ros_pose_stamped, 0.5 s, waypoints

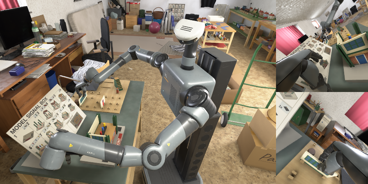R 650 -431 77, 1 0 -100, 94 -35 1, 3, tips 17 36 124, 24 55 125, 6 56 125, -13 40 66. L 683 127 154, 3 -27 -96, -13 95 -27, 96, tips 17 13 122, 29 -106 123, 6 -107 125, -18 -107 121. Base. Camera 475 682 829, -20 -80 -57, -97 23 1
right_pose: {position: {x: 0.6504, y: -0.4307, z: 0.0773}, orientation: {x: 0.822, y: 0.569, z: 0.004, w: 0.001}}
right_gripper: {position: 0.0027}
right_thumb: {thumb_x: 0.0167, thumb_y: 0.0360, thumb_z: 0.1239}
right_index: {index_x: 0.0241, index_y: 0.0546, index_z: 0.1252}
right_middle: {middle_x: 0.0056, middle_y: 0.0556, middle_z: 0.1247}
right_ring: {ring_x: -0.0131, ring_y: 0.0400, ring_z: 0.0663}
left_pose: {position: {x: 0.6827, y: 0.1272, z: 0.1539}, orientation: {x: -0.065, y: 0.989, z: -0.136, w: 0.009}}
left_gripper: {position: 0.0960}
left_thumb: {thumb_x: 0.0169, thumb_y: 0.0127, thumb_z: 0.1219}
left_index: {index_x: 0.0291, index_y: -0.1060, index_z: 0.1235}
left_middle: {middle_x: 0.0056, middle_y: -0.1069, middle_z: 0.1246}
left_ring: {ring_x: -0.0180, ring_y: -0.1070, ring_z: 0.1210}
base: {forward: 0.0000, left: 0.0000, turn_left: 0.000}

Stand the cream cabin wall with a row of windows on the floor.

right_pose: {position: {x: 0.6508, y: -0.4310, z: 0.0876}, orientation: {x: 0.823, y: 0.568, z: 0.004, w: 0.003}}
right_gripper: {position: 0.0000}
right_thumb: {thumb_x: 0.0176, thumb_y: 0.0466, thumb_z: 0.1211}
right_index: {index_x: 0.0242, index_y: 0.0495, index_z: 0.1234}
right_middle: {middle_x: 0.0056, middle_y: 0.0538, middle_z: 0.1231}
right_ring: {ring_x: -0.0132, ring_y: 0.0400, ring_z: 0.0605}
left_pose: {position: {x: 0.6826, y: 0.1271, z: 0.1537}, orientation: {x: -0.065, y: 0.988, z: -0.137, w: 0.009}}
base: {forward: 0.0004, left: -0.0001, turn_left: 0.000}
